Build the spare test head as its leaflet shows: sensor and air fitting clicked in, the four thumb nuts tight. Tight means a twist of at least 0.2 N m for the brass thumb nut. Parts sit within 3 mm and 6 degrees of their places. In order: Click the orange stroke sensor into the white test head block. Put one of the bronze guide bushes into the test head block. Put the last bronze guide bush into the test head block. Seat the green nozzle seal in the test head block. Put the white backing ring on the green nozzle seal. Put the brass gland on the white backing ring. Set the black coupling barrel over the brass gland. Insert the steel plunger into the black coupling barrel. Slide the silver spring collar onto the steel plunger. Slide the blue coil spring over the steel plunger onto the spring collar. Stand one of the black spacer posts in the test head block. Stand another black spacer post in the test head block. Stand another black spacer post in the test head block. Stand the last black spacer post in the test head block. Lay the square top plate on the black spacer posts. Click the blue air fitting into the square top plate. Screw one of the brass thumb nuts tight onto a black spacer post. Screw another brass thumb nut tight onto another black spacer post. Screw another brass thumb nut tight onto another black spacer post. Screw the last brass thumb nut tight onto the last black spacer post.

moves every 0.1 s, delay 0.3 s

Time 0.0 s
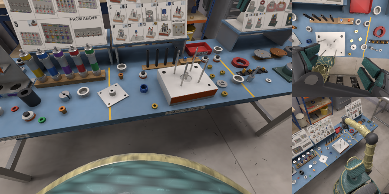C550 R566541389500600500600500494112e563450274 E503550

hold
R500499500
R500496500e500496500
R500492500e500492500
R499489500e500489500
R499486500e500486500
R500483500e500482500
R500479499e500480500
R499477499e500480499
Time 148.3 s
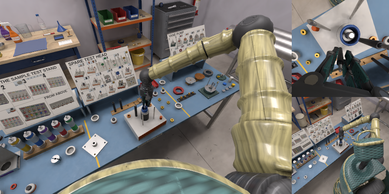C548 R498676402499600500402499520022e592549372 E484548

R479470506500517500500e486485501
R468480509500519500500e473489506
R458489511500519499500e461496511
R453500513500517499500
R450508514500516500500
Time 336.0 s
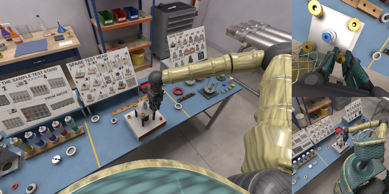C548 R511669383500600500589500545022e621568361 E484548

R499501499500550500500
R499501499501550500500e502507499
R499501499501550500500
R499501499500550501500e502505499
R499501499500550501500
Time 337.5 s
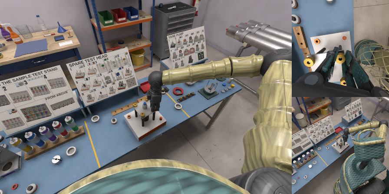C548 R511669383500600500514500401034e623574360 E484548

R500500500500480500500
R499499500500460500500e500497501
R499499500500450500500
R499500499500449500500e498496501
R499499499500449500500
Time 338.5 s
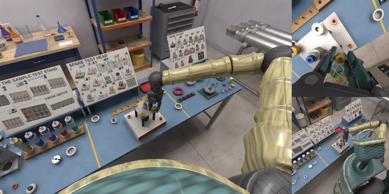C548 R511669383500600500599501487034e622570360 E484548

R499499500500448500500
R500500500500448500500e499497501
R500499500500449500500
R500500499500449499500e498498501
R499499500500449499500
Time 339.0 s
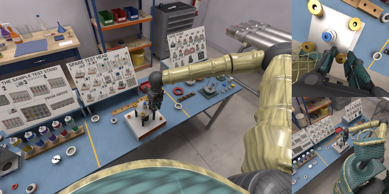C548 R511669383500600500566500575034e621568361 E484548

R499500500499449500500e498496502
R499500500500448500500
R500500499500448500500e500497500
R500499499500449500500
R500500499500449500500e499497501
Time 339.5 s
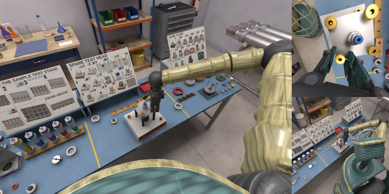C548 R511669383500600500474500597034e620565361 E484548

R499499500500449500500e498497501
R499500500500449499500e499497501
R499500500500449499500
R500500500500451500500e499496501
R500499500500468500500
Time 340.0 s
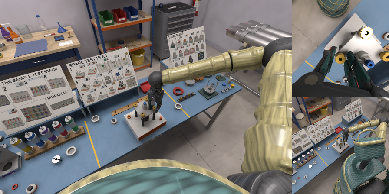C548 R511669383500600500406500533034e619564362 E484548

R500500499500488500500
hold
R500500500500500500479
hold
hold
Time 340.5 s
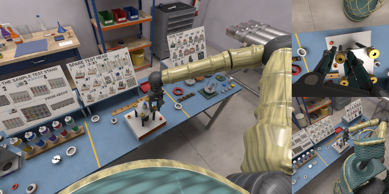C548 R511669383500600500401500485034e618562362 E484548

hold
hold
hold
R499499499500522500500e501503500
R499499499500544500500
R499499499500551500500e503505499
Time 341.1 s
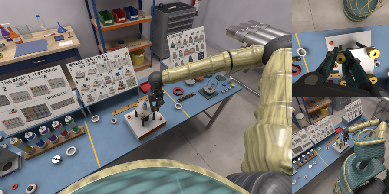C548 R511669383500600501401500485021e619562362 E484548

R499499499500552500500
R499499499500552500500e502504500
R499499499500551500500
R499499499500551500500e503505499
R499499499500551500500
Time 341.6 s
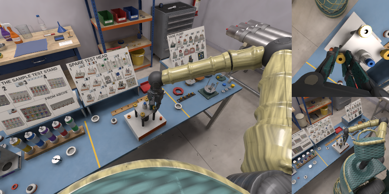C548 R511669383500600500428500569021e619564361 E484548

R499499499501551500500e503505499
R499499499501551500500
R499499499501552501500e503504499
R499499499501552500500
R499499499501552500500e502505499
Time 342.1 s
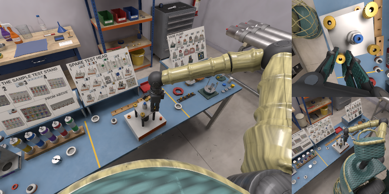C548 R511669383500600500517500599021e620567361 E484548

R499499500501551500500
R499499500501551500500e503506499
R499499500501551500500
R499499500501552500500e502505499
R499499500501552500500
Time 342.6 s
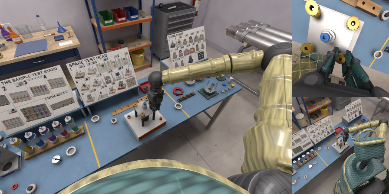C548 R511669383500600500591500541021e621569361 E484548

R499499500501551500500e502505499
R499500500501551500500
R499500500501552500500e502506499
R500500499501552500500
R500500499501551500500e502505499
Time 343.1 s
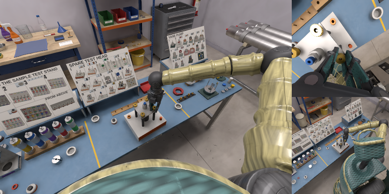C548 R511669383500600500585500447021e622571360 E484548

R500499499500548500500
R499499499500530500500
hold
hold
R500499499500500500500
